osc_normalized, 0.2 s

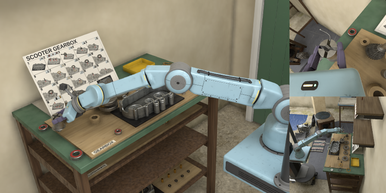R 736 572 109, 63 64 -43, 71 -70 0, 43. Camera -407 1078 847, 66 -56 -50, -68 -73 -8

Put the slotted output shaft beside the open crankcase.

[0.010, -0.201, 0.213, -0.009, -0.005, 0.035, 0.07]
